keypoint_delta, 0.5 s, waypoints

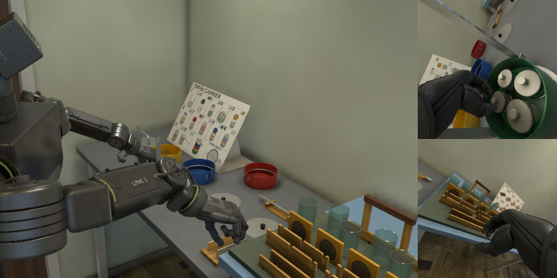R 48 539 777, 20 98 4, 96 -21 20, 19, tips 13 24 105, 20 55 106, 6 55 106, -8 33 56, -18 33 50. L -202 757 1522, 5 95 31, -99 9 -11, 18, tips 12 -24 105, 20 -55 106, 5 -55 106, -9 -34 55, -18 -33 49. Base. Camera 820, 1 38 93, 100 -2 0

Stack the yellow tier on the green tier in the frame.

R499500499505499502497501500t500500500i500500500r500500500l500500500 L439468454504500501495501500t500500500i500500500m500500500r500500501l500500501 B500500500
